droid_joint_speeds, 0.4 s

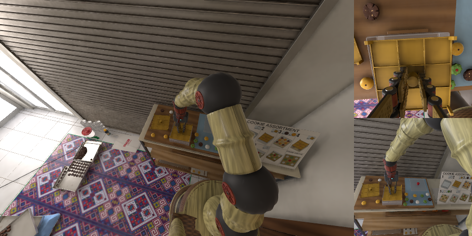R joints -27 23 30 93 -2 41 35, 498 229 114, -8 -6 -99, -10 -99 7, 18. Torso joints 301. Base. Camera 36 184 945, 56 9 -83, 15 -99 -1

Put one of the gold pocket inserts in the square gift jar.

[0.01, -0.06, 0.06, 0.07, 0.02, -0.20, -0.02, 0.93, 0.000, 0.000, 0.000, 0.000]
